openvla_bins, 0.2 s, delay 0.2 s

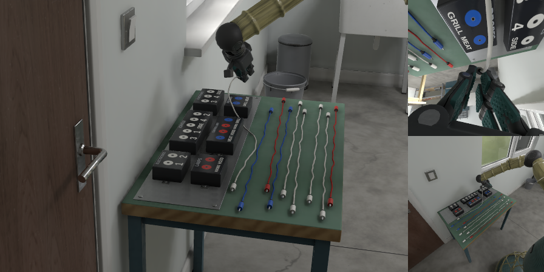R 135 -210 2143, 25 37 89, -73 -53 43, 12. Camera 802, 2 -92 -40

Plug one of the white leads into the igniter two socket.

108 135 109 110 137 162 0
